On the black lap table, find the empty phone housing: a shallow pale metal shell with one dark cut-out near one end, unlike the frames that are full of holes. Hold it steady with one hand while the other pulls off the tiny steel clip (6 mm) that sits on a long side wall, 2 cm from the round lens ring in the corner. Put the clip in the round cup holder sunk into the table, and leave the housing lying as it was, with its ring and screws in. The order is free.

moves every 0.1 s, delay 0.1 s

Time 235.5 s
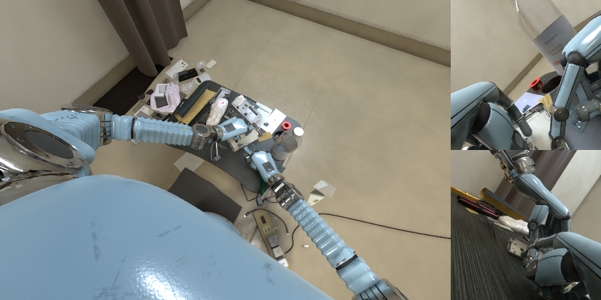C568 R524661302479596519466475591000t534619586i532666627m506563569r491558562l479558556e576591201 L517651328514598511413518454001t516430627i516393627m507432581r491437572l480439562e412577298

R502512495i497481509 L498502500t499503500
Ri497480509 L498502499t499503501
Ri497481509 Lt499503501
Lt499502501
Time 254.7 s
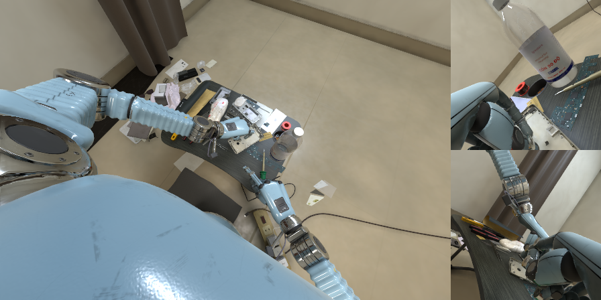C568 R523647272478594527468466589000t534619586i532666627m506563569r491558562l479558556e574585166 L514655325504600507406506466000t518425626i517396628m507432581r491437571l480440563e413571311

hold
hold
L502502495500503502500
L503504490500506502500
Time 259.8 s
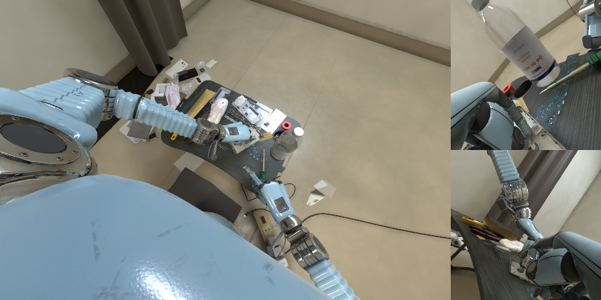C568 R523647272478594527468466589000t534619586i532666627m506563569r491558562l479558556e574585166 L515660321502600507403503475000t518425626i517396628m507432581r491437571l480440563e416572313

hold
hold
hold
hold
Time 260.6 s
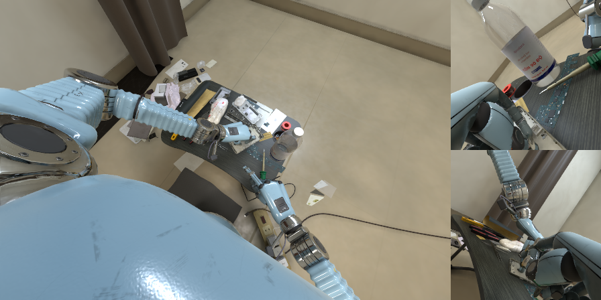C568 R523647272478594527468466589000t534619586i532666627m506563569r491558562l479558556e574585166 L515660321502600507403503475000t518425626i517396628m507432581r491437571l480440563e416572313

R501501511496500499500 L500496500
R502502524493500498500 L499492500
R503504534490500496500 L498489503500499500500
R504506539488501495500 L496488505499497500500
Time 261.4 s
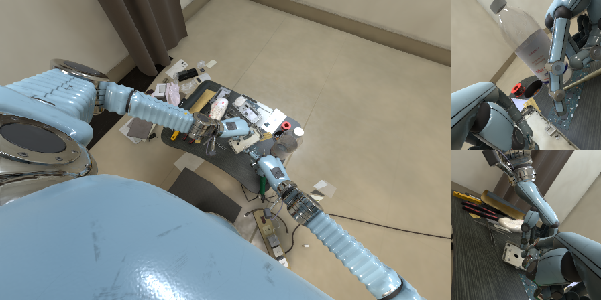C568 R526653293487599506467490594000t534619586i532666627m506563569r491558562l479558556e588586199 L513653324502600505405503469000t518425626i517396628m507432581r491437571l480440563e413567314

R502513513 L493495510499496500500
R501510508 L495498508499497500500
R500505503500500500500 L497499505499498500500
R500501501 L499499501
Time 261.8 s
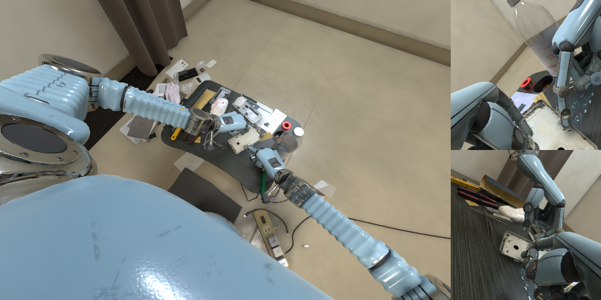C568 R527659299488599501467495594000t534619586i532666627m506563569r491558562l479558556e587587208 L510651329502600503407503464000t518425626i517396628m507432581r491437571l480440563e411565314

hold
hold
R500501499
R500503499
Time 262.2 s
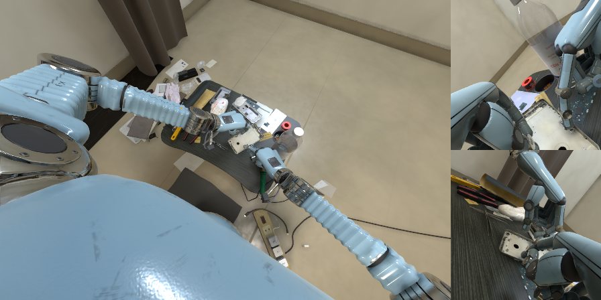C568 R527660300488599501467495594000t534619586i532666627m506563569r491558562l479558556e587587209 L510651329502600502407503463000t518425626i517396628m507432581r491437571l480440563e411565314

R500503500
R500502501
hold
hold
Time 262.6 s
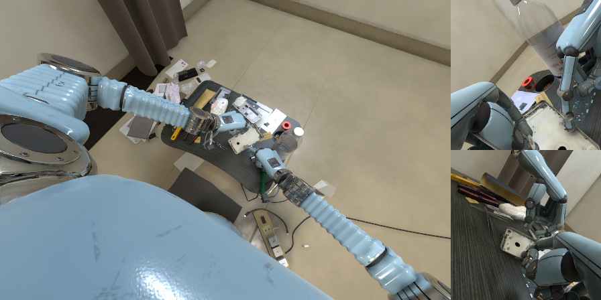C568 R527661300488599501467495594000t534619586i532666627m506563569r491558562l479558556e587588209 L510651329502600502407503463000t518425626i517396628m507432581r491437571l480440563e411565314

hold
R499500500
R498500501
R497499503e500500505
R496499504e500500506
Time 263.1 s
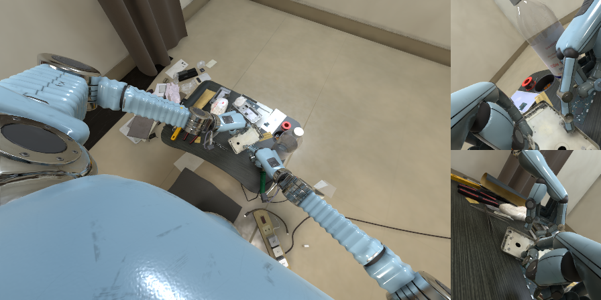C568 R527661300488599501467495594000t534619586i532666627m506563569r491558562l479558556e586588209 L510651329502600502407503463000t518425626i517396628m507432581r491437571l480440563e411565314

R496499503
R496499503
R496498503
R496499503
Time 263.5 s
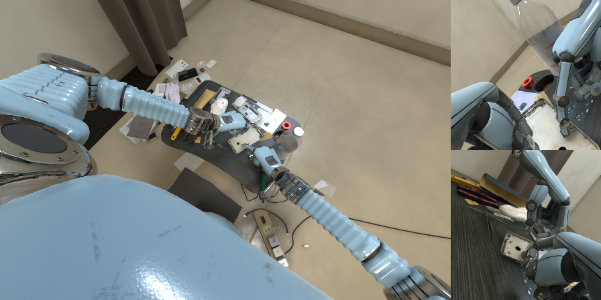C568 R525661302488599501467495594000t534619586i532666627m506563569r491558562l479558556e586588211 L510651329502600502407503463000t518425626i517396628m507432581r491437571l480440563e411565314

R497499502
R498499502
hold
hold
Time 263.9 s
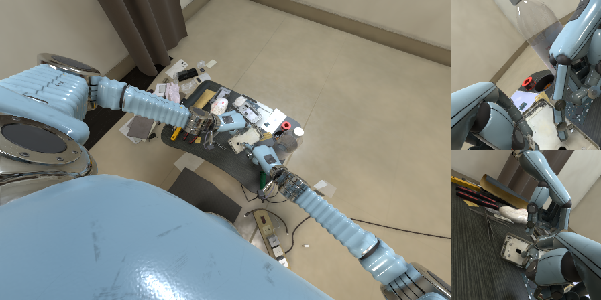C568 R524660303488599501467495594000t534619586i532666627m506563569r491558562l479558556e585589212 L510651329502600502407503463000t518425626i517396628m507432581r491437571l480440563e411565314

hold
hold
R502491495
R504483490500501500500 L501500499
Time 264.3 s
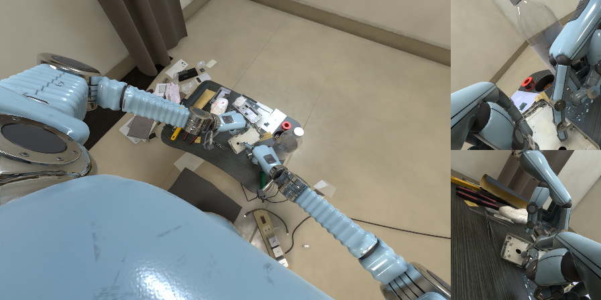C568 R524660302488599501467495594000t534619586i532666627m506563569r491558562l479558556e585589212 L510651329502600502407503463000t518425626i517396628m507432581r491437571l480440563e411565314

R507482480500502500500 L504500495501502499500
R510486471500503499500 L508501491502503497500
R512490465500503500500 L512502487503504496500
R512495465500503500500 L515503484503505496500
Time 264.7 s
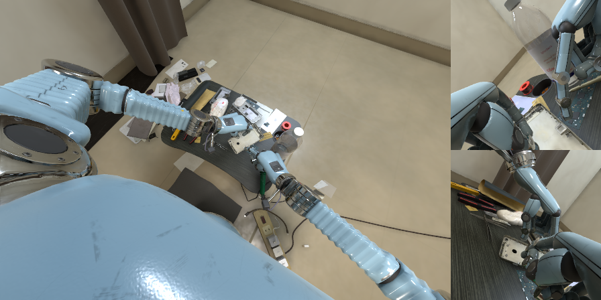C568 R528653293489599501470496595000t534619586i532666627m506563569r491558562l479558556e589585203 L513652326505600504406506466000t518425626i517396628m507432581r491437571l480440563e411567313

R510498469500503500500 L516505484503506496500e507514495
R508500476 L515507485503506497500e507515494
R505501487500501500500 L512508487503504497500e505516491
R501500496 L508508490502503498500e503514491
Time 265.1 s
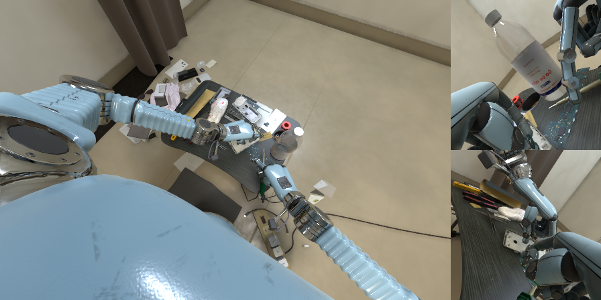C568 R532652281489599502474495596000t534619586i532666627m506563569r491558562l479558556e590582188 L520654320511599508404512475000t518425626i517396628m507432581r491437571l480440563e414574310

L504508495501502499500e502510493
L502506498
L501503499
hold
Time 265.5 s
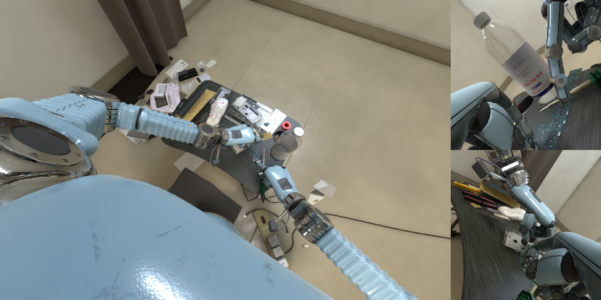C568 R532652280489599502474495596000t534619586i532666627m506563569r491558562l479558556e590581187 L522657318512599509404514477000t518425626i517396628m507432581r491437571l480440563e415578307

hold
L500500500500495497500
L499501501500490495500
L498502502500491496500
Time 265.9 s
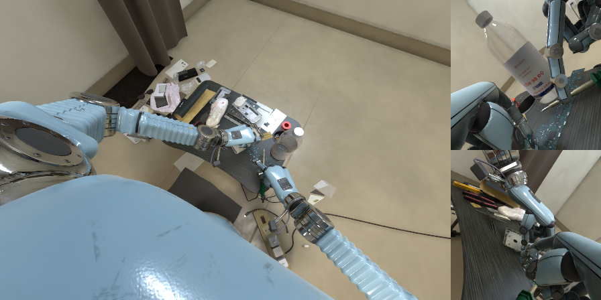C568 R532652280489599502474495596000t534619586i532666627m506563569r491558562l479558556e589581187 L522658318515598509405517472000t518425626i517396628m507432581r491437571l480440563e414580305

L499503502500494498500
hold
L500501500
hold
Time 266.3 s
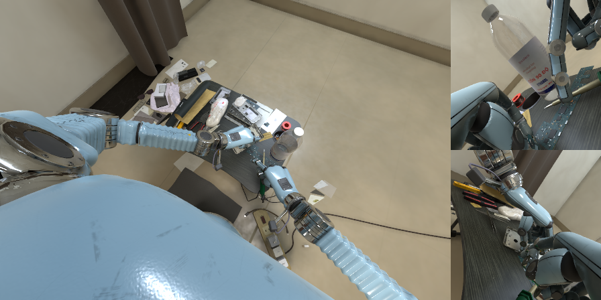C568 R532652280489599502474495596000t534619586i532666627m506563569r491558562l479558556e590581187 L521658319517598511408519465000t518425626i517396628m507432581r491437571l480440563e413585298

hold
hold
hold
hold
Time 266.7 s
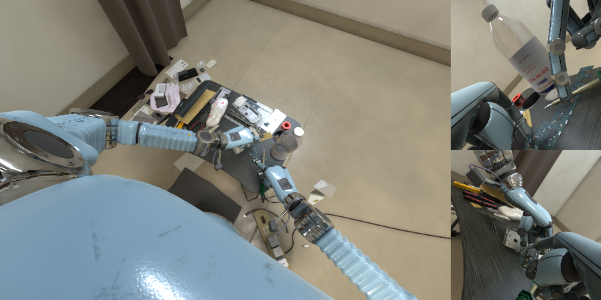C568 R532652280489599502474495596000t534619586i532666627m506563569r491558562l479558556e590581187 L521659319517598511408519466000t518425626i517396628m507432581r491437571l480440563e413585298

hold
hold
L500500500
hold
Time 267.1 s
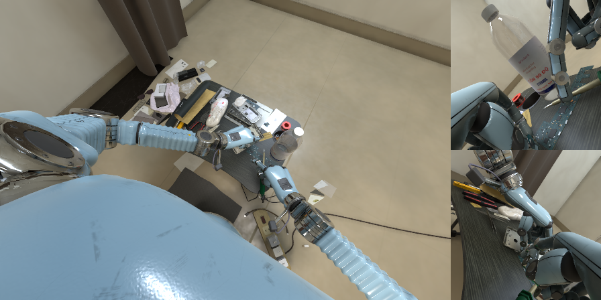C568 R532652280489599502474495596000t534619586i532666627m506563569r491558562l479558556e590581187 L521659319517598511408519466000t518425626i517396628m507432581r491437571l480440563e413585298

hold
hold
L500499499t497500500
L500498499500499499500
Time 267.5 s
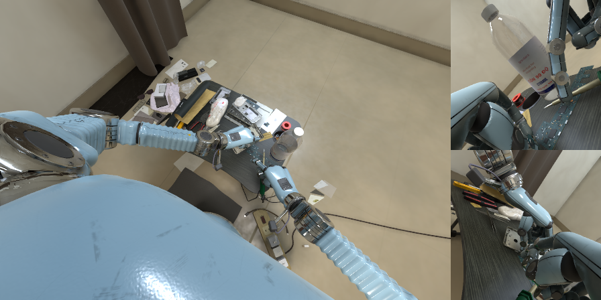C568 R532652280489599502474495596000t534619586i532666627m506563569r491558562l479558556e590581187 L521659319516598511408519466000t518425626i517396628m507432581r491437571l480440563e413585298

L500497500500495499500t498500500
L499497501500491498500
L500498501500491498500
L500499500501493499500
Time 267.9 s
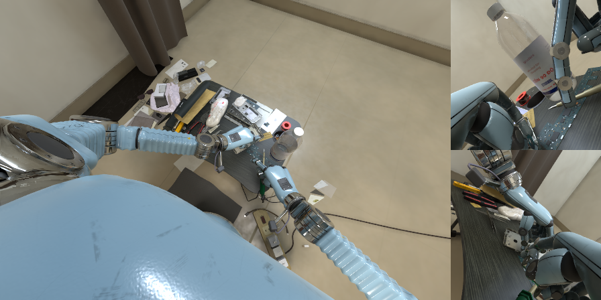C568 R532652280489599502474495596000t534619586i532666627m506563569r491558562l479558556e589581187 L521658319518598512412521457000t518425626i517396628m507431581r491437571l480440563e412587295

L500499500501496499500
hold
hold
L501500500
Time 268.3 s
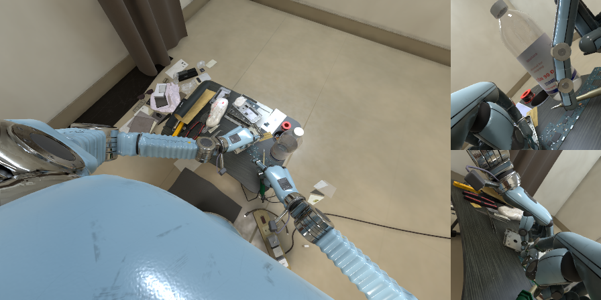C568 R532652280489599502474495596000t534619586i532666627m506563569r491558562l479558556e590581187 L521657319518597513414522453000t518425626i517396628m507431581r491437571l480440563e412590291

hold
L501500499503501502500
L502500499505503504500
L502501499506502504500
L501502499505500503500
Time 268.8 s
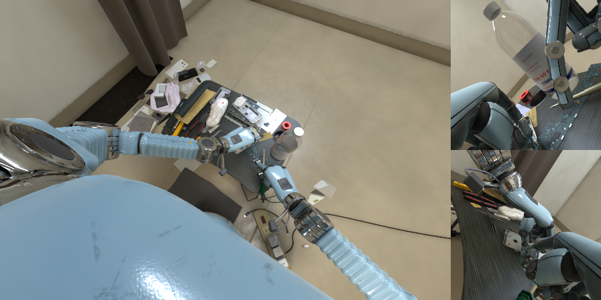C568 R532652280489599502474495596000t534619586i532666627m506563569r491558562l479558556e590581187 L522658319515597518412521457000t518425626i517396628m507431581r491437571l480440563e413590292

L500502498502500501500
hold
L499501500
hold
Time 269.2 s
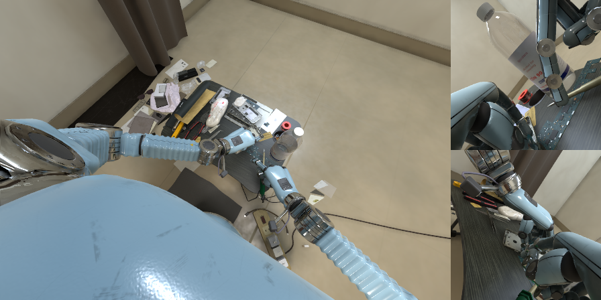C568 R532652280489599502474495596000t534619586i532666627m506563569r491558562l479558556e590581187 L522658319513597521412521457000t518425626i517396628m507431581r491437571l480440563e414591291

L500500500
hold
hold
hold
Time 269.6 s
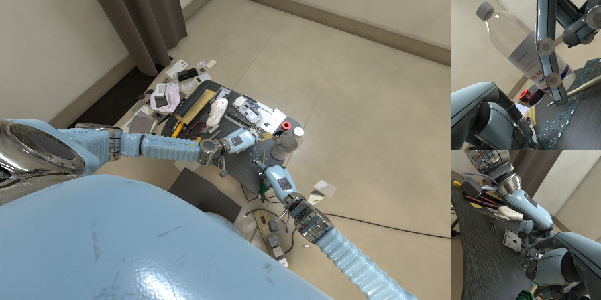C568 R532652280489599502474495596000t534619586i532666627m506563569r491558562l479558556e590581187 L522659319513597521412521457000t518425626i517396628m507431581r491437571l480440563e414591291

L500498500499501500500
L499498500498502500500
L499499499497504499500
L499500499497506499500
L499500501497506500500
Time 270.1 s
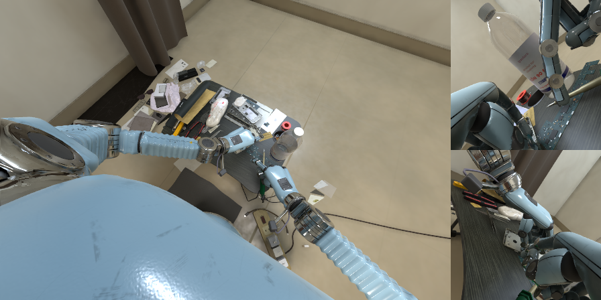C568 R532652280489599502474495596000t534619586i532666627m506563569r491558562l479558556e590581187 L522658319514597518411521460000t518425626i517396628m507431581r491437571l480440563e413589293

L499500501497506500500
L498500500497507500500
L498500499498508500500
L498501499498510501500
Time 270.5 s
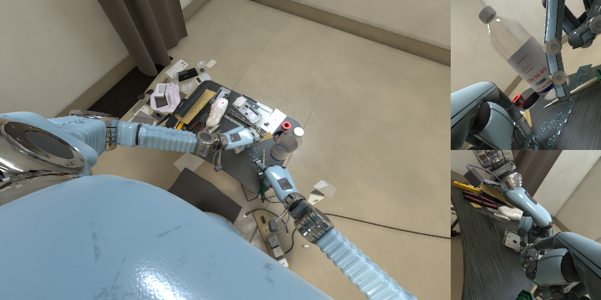C568 R532652280489599502474495596000t534619586i532666627m506563569r491558562l479558556e590581187 L521658318516598512407519468000t518425626i517396628m507431581r491437571l480440563e413585298

L498500499498511502500
L497500499499512503500
L497500499500513504500
L498500499499513505500
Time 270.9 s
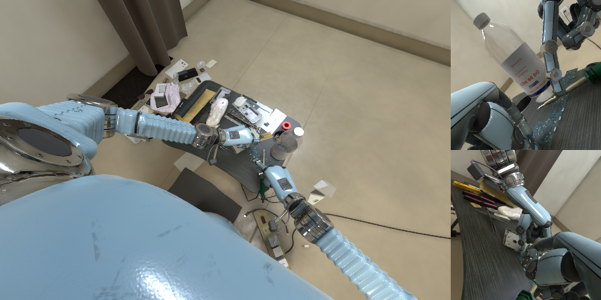C568 R532652280489599502474495596000t534619586i532666627m506563569r491558562l479558556e590581187 L520659318515599508403516483000t518425626i517396628m507431581r491437571l480440563e414580305

L498500500499511505500
L498500501500506503500
hold
L500499500
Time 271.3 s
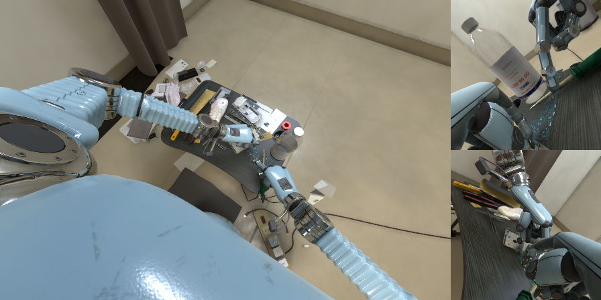C568 R532652280489599502474495596000t534619586i532666627m506563569r491558562l479558556e589581187 L519659317510599505401510498000t518425626i517396628m507431581r491437571l480440563e418572314

hold
hold
R500500494 L501499499499502497500
R501499488500501500500 L500498499499505495500
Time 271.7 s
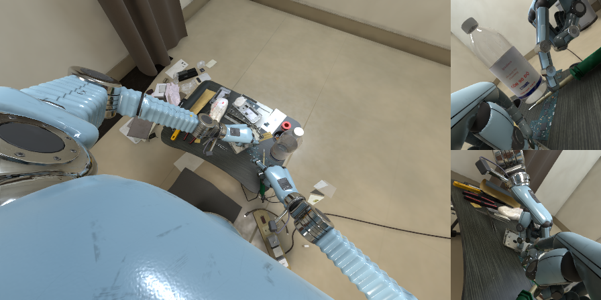C568 R532652280489599502474495596000t534619586i532666627m506563569r491558562l479558556e589581187 L519659317510599505401510498000t518425626i517395628m507431581r491437571l480440563e418572314

R501499484500502500500 L498499498497508496500
R500499483500502500500 L499500497496510497500
R500499484e498495485 L499501496496510498500
R500499486500501500500e499495488 L499500496497509500500
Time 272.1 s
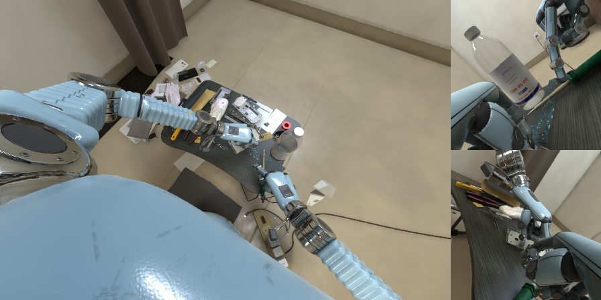C568 R532652274489599502476495597000t534619586i532666627m506563569r491558562l479558556e588580180 L519659316516599500402516509000t518425626i517395628m507431581r491437571l480440563e418574312

R500500492 L498500497499508501500
L497500499501507501500e503498503
L497501499502509501500
L497500498502511501500
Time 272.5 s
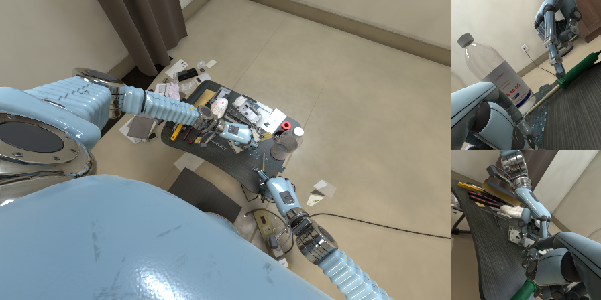C568 R532651270489599502477495597000t534619586i532666627m506563569r491558562l479558556e588579177 L518659315516599496403516520000t518425626i517395628m507431581r491437571l480440563e420573314

L498500500501508501500
hold
hold
hold
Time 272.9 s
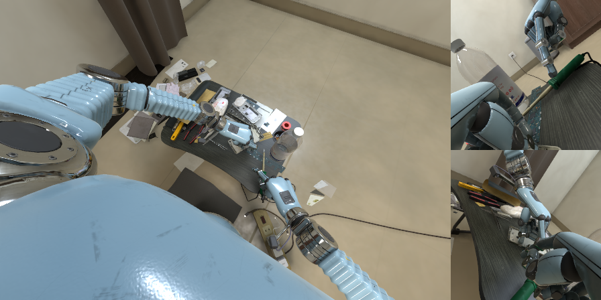C568 R532651270489599502477496597000t534619586i532666627m506563569r491558562l479558556e588579177 L517659315514599496406515531000t518425626i517395628m507431581r491437571l480440563e423572316

L500499500
L499499500501503501500
L498499499502509501500
L497499500502511501500
L496499500501511501500
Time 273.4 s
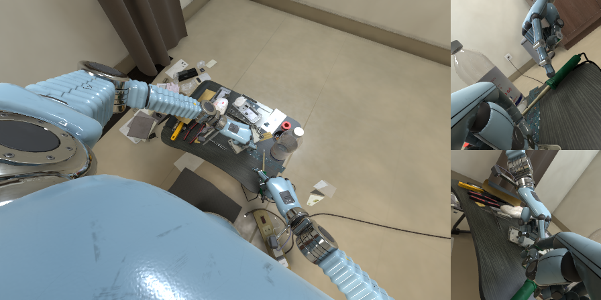C568 R532651271489599502477496597000t534619586i532666627m506563569r491558562l479558556e588579177 L517659315513599497408513537000t518425626i517395628m507431581r491437571l480440563e424571317

L496500501501508501500
L497500501500505501500
L497499501
L498499502
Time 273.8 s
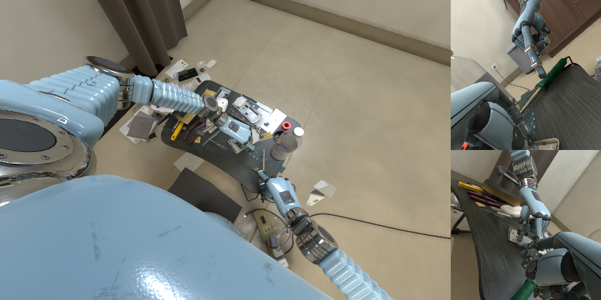C568 R532651270489599502477496597000t534619586i532666627m506563569r491558562l479558556e588579177 L515659315512599496413512548000t518425626i517395628m507431581r491437571l480440563e427570319

hold
hold
L500499499
L501498499
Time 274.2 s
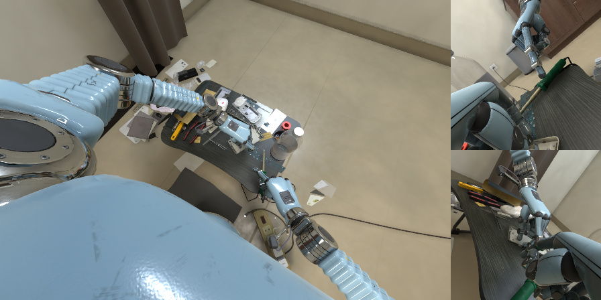C568 R532651270489599502477496597000t534619586i532666627m506563569r491558562l479558556e588579177 L515659315511599496413512549000t518425626i517395628m507431581r491437571l480440563e427570319

L501497499
L501496498
L501496498
hold
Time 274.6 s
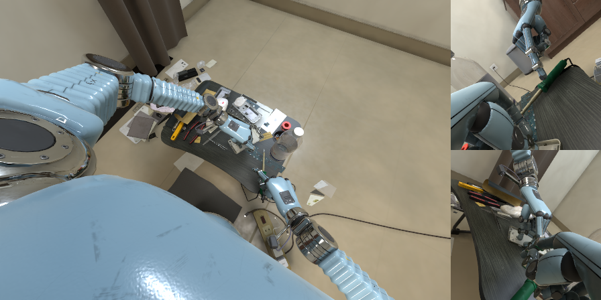C568 R532651270489599502477496597000t534619586i532666627m506563569r491558562l479558556e588579177 L515658315511599496413512549000t518425626i517395628m507431581r491437571l480440563e427569320

L500499500
hold
hold
L500500501500496500500
L500499502501490500500
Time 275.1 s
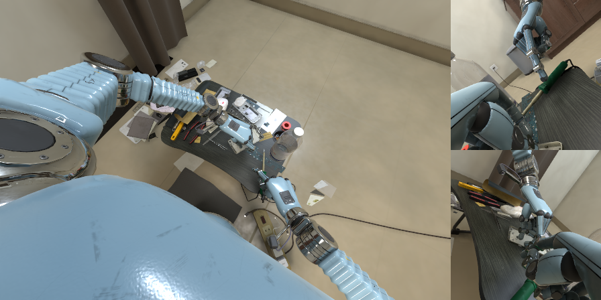C568 R532651271489599502477496597000t534619586i532666627m506563569r491558562l479558556e588579177 L515657315511599496413512548000t518425626i517395628m507431581r491437571l480440563e427568320

L501499503501485500500
L501499504501483500500
L501499503501482500500
L501498503501481500500
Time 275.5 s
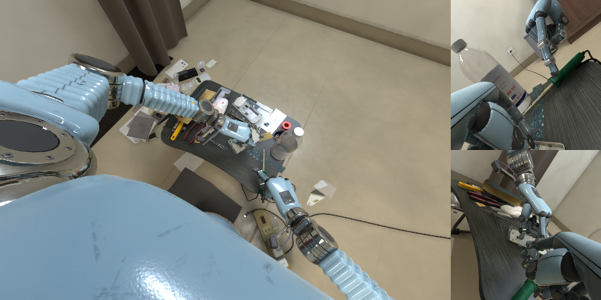C568 R532651270489599502477496597000t534619586i532666627m506563569r491558562l479558556e588579177 L516657317511599500404511527000t518425626i517395628m507431581r491437571l480440563e421568318

L501498504501481500500
L501499504501481500500
L501499503501482500500
L501499503501482500500
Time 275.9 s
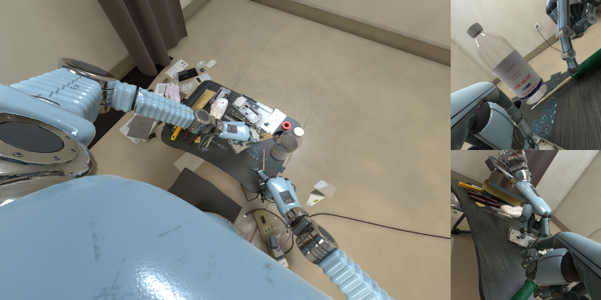C568 R532651271489599502477496597000t534619586i532666627m506563569r491558562l479558556e588579177 L516657319510599504401510499000t518425626i517395628m507431581r491437571l480440563e416568315

L502499503501485500500
L501500502500488500500
hold
L500500500501498499500
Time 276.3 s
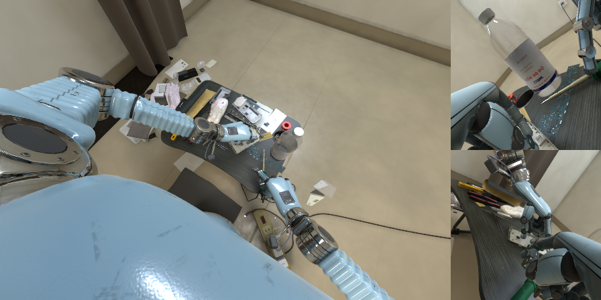C568 R532651270489599502477496597000t534619586i532666627m506563569r491558562l479558556e588579177 L516657320508599506403510478000t518425626i517395628m507431581r491437571l480440563e415571312

hold
L500499500500500500500
hold
hold
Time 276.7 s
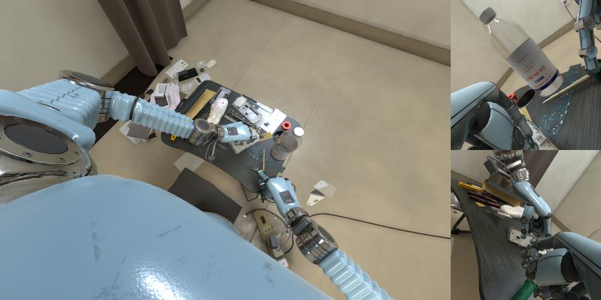C568 R532651270489599502477496597000t534619586i532666627m506563569r491558562l479558556e588579177 L517656320509599507403510477000t518425626i517395628m507431581r491437571l480440563e414572311

L497500499499505502500
L494500498498509504500
L493500498497511505500
L492501497497512506500
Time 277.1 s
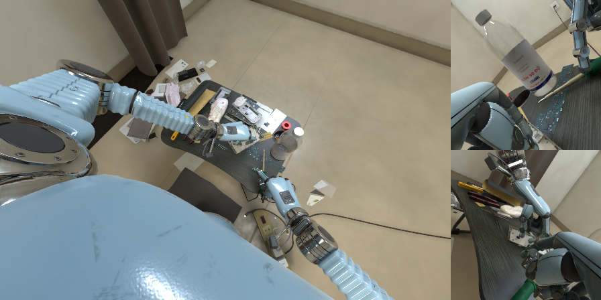C568 R532651271489599502477496597000t534619586i532666627m506563569r491558562l479558556e588579177 L515657319506600504401506486000t518425626i517395628m507431581r491437571l480440563e415569314

L492502498497512506500
L492503498497511506500
L494503499498508504500
L496501500499505503500
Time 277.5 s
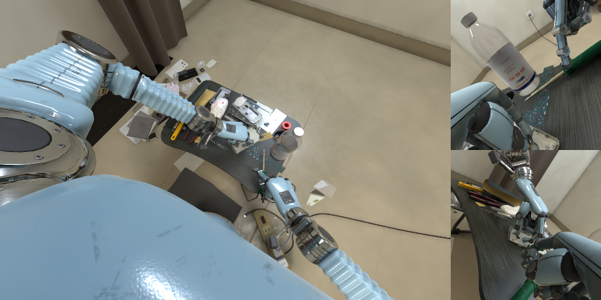C568 R532651270489599502477496597000t534619586i532666627m506563569r491558562l479558556e588579177 L511658318498600500400498503000t518425626i517395628m507431581r491437571l480440563e421560322

hold
hold
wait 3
L500500499
hold
